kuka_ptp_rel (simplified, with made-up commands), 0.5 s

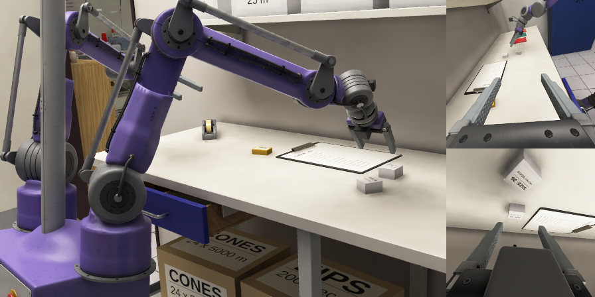R joints 28 19 109 42 54 125, 583 -366 963, 67 21 -71, -24 97 6, 71. L joints 31 12 106 72 108 67, 423 197 1089, 16 -94 -31, -98 -12 -14, 80. Torso joints 270. Camera -562 -1132 1324, 62 74 -25, 76 -65 -7

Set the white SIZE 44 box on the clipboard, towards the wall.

R: PTP_REL {A1 -6.36, A2 6.84, A3 -1.09, A4 -16.49, A5 -3.98, A6 18.63}
L: PTP_REL {A1 0.02, A2 -0.06, A3 0.00, A4 0.00, A5 0.01, A6 -0.02}
